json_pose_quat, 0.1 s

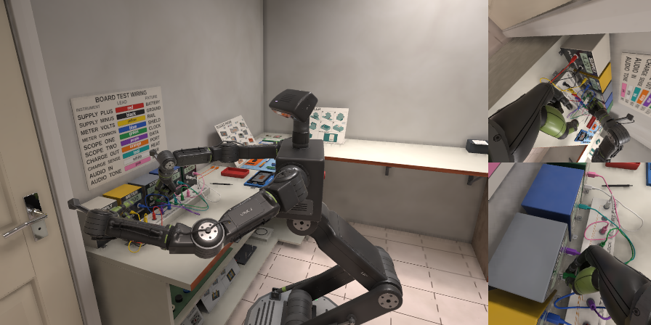R 656 7 81, 56 28 -78, -24 -85 -48, 0, tips 9 42 123, 15 61 127, 7 45 63, -10 43 56, -22 42 51. L 573 318 193, -7 -99 11, -47 13 87, 12, tips 15 -28 124, 15 -66 125, 6 -44 74, -10 -40 66, -21 -39 60. Base. Camera -31 1147 665, 22 -92 -32, -97 -22 -2
{"right": {"position": [0.656, 0.007, 0.081], "rotation": [0.206, -0.924, 0.187, -0.261], "gripper": 0.000, "thumb": [0.009, 0.042, 0.123], "index": [0.015, 0.061, 0.127], "middle": [0.007, 0.045, 0.063], "ring": [-0.010, 0.043, 0.056], "little": [-0.022, 0.042, 0.051]}, "left": {"position": [0.573, 0.318, 0.193], "rotation": [0.727, 0.642, -0.187, 0.159], "gripper": 0.012, "thumb": [0.015, -0.028, 0.124], "index": [0.015, -0.066, 0.125], "middle": [0.006, -0.044, 0.074], "ring": [-0.010, -0.040, 0.066], "little": [-0.021, -0.039, 0.060]}, "base": [0.000, 0.000, 0.000]}

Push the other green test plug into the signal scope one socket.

{"right": {"position": [0.662, 0.009, 0.083], "rotation": [0.209, -0.923, 0.183, -0.265], "thumb": [0.021, 0.074, 0.105], "index": [0.025, 0.016, 0.102], "middle": [0.006, 0.045, 0.063]}, "left": {"position": [0.574, 0.318, 0.192], "rotation": [0.727, 0.642, -0.186, 0.159], "little": [-0.021, -0.039, 0.059]}}
